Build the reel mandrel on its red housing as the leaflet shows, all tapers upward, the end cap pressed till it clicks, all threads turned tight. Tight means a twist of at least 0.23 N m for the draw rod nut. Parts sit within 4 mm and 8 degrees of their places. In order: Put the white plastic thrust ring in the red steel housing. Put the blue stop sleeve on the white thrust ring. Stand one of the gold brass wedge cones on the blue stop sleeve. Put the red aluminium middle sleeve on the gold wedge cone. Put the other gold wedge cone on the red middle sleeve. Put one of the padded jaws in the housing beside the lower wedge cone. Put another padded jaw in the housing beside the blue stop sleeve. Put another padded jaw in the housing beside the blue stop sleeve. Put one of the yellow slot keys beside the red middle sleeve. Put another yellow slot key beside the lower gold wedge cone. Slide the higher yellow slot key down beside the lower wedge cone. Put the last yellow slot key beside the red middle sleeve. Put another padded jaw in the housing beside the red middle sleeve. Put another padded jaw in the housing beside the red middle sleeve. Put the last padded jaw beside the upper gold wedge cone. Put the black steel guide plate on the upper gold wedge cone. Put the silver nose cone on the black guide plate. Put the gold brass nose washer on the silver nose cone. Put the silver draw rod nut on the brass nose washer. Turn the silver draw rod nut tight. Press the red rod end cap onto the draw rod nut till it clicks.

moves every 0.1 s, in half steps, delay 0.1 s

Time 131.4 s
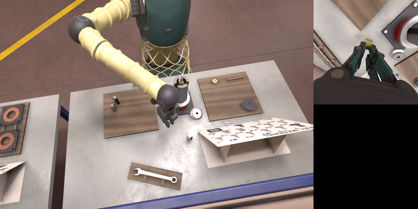C564 R503709329500600499585500553013e414642408

R512424547502586500500
R512422547500588500500e507434537
R512422547500588500500e507438539
R512424545502588498500e510436543
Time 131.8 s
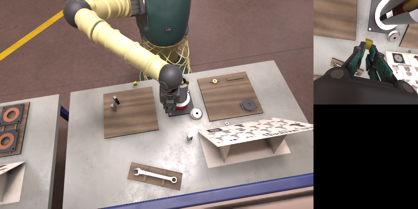C564 R506692340500600500599500488013e415628416

R514428546502584498500e512436545
R515434552500578500500e510438547
R515448560500568500500e506444548
R515472564502546500500e499456541
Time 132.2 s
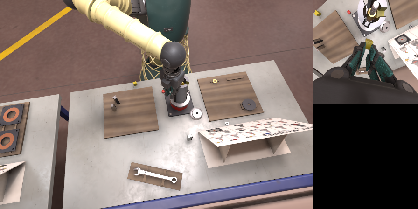C564 R509678351500600500574500433013e417613426

R517492560502526500500e495472529
R511512541
R506522521
R503516508500500500500
